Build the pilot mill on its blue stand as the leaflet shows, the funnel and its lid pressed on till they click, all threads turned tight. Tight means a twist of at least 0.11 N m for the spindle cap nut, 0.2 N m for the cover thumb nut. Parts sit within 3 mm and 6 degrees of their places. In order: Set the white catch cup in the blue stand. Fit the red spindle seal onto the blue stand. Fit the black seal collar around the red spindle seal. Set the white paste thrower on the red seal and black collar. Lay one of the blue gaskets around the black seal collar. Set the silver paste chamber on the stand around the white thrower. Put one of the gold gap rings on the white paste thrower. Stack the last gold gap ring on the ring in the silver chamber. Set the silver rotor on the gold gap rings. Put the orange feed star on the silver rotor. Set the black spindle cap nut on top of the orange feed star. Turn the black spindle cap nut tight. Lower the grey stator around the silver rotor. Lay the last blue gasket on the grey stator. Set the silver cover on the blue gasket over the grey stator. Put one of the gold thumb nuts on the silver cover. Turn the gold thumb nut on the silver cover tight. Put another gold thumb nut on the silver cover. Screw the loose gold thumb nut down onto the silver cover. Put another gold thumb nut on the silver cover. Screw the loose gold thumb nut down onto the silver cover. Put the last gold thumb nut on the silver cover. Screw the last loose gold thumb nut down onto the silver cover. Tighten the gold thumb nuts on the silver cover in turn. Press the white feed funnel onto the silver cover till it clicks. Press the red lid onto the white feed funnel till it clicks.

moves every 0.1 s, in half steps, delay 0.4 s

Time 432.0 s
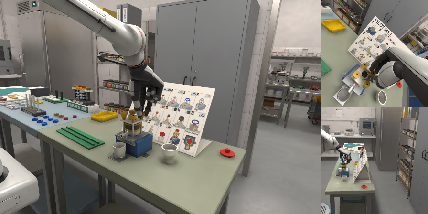C515 R482554427499600500538500593012t518549675i534583678m508584677r486560580l469559573e387452356

R500500498500478500500t501500500i500502500
R500498498500466500500t500499500i500503500m500503500
R500498500498448500500t500498499
R500500500498434502500
R500502498500442502500m500500499l500500501
R500500498502458502500t502500501i499501500m500501500r500499503l500499502
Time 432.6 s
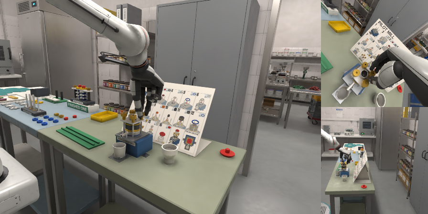C515 R482553427500600500526500596019t518546676i535586678m509586678r486560581l469559573e389452357

R498498498500472502500r500497509l501497507
R498500500498482502500t503500501i499497500m500499501r500497512l501497511
R498500500500490502500t502504500i500496500m500496500l501498509
Ri500495500m500496500
Rt501501500i500501500m500496500
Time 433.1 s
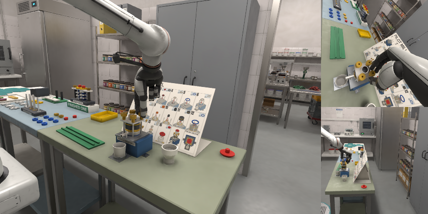C515 R482553427501600501479499598023t519544676i534588678m509588677r486559583l469558574e402455362

R498500498500502500500t501499500i500501500m500496500
R498500498500508500500t501508498i499495499m500497499l500500499
R498498498500514500500t502524492i498487496m500491495r500501497l500501497
R498498498500524500500t504537486i497481493m499484492r500500496l501501496
R498498498500536500500t505539484i496480492m499482491r500500496l501501496
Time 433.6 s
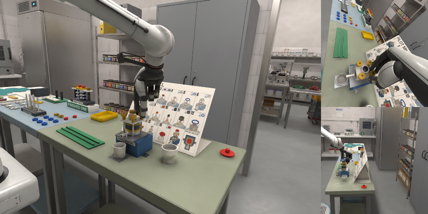C515 R482553427500600501473499596019t521545677i534586678m509585678r486557594l470556585e405456363

R498496500500542498500t505531488i497484494m499486493r500500496l501501496
R498498500500542498500t507533486i496483493m499484492r500500496l501501497
R500498500500540498500t508534486r500501496l500501497
R500498500500540498500t509534486r500501496l500501497
R500496500500540498500t510536485i496482493m500483492r500501496l500501497
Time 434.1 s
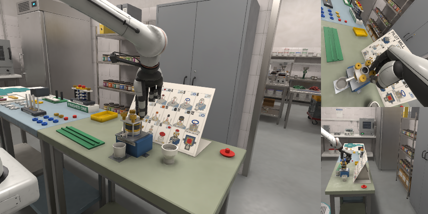C515 R482553427499600500495500600013t519549676i534583678m508583677r486557589l470557580e400454361

R500496500500534498500t511539483i496480492m500482491r499501496l500501497
R500496500500520498500l500501497
Rt512540483r499502498
hold
hold
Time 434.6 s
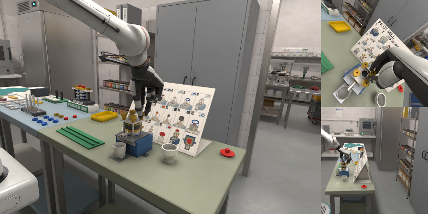C515 R482554427499600500533500594012t517549675i534583677m508583677r486558583l470559575e389452357

Rt507521493i497490497m500490496
Rt500500499i500499500m500499500r500499500
R500498500500496500500t500499500i500501500m500501500
R500500500500490500500t500499500i500502500m500501500
R500500498500480500500t501500500m500502500
R500498498500466500500t501499500i500503500m500503500
R500500498500448500500i500502499
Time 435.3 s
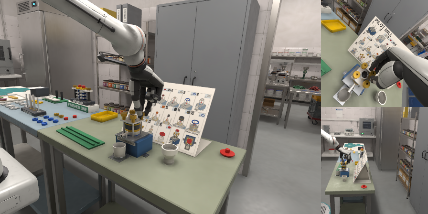C515 R482553427500600500537500593015t516547675i535583678m508584678r486559580l469559572e386452356

R500500500500436502500t500498499
R500500500500442502500t500499500i500501500m500500499r500500501l500500501
R500500498500456502500t502499501i499501501m500501500r500497504l500499502
R498500498500470502500t503500501i499502501r501499508l500497507
R498500498500482502500t504501501i499499501m501499501r500500512l501496511
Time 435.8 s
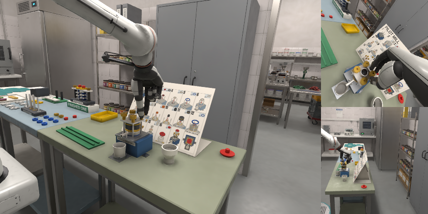C515 R482553427501600500505500600020t517545676i535586677m508588677r486559580l469559572e393453359

R498500500498492502500t503505500i499496500m501497500r500501509
R500498500i499495500m501496500
Rt500504500i500499500m500495500
Rt500501500i500498499m500501500
R498500498500506500500t502516495i498491497m499494497r500500498l501501499
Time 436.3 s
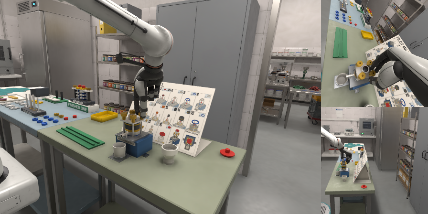C515 R482553427500600501473500596021t520545676i534587678m509588678r486557591l469555582e404456362

R498500498500514500500t503529490i497484495m499488494r500500496l501501496
R498498498502526500500t503530489i497484495m499486494r500500496
R498498500502536500500t504529489i497483494r500500496l501501496
R498498500500540498500t505530489r500500496l501501496
R498498500500542498500t507530489r500500496
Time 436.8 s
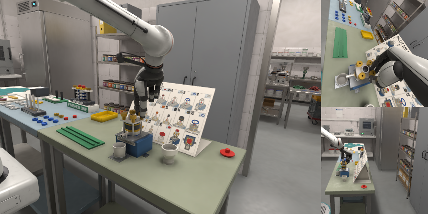C515 R482553427500600500476500597015t521548676i534585678m509585677r486557592l470556584e405456363

R498498500500542498500r500501496l500501497
R500498500500542498500t511532488m499485494r499501496l500501497
R500498500500538498500t513536485i496483493m499483492r499501496l500501497
R500498500500532498500t514540483i496481492m499481491r499501497l500501497
R500496500500520498500t514541482i496480492r500502497l500501498
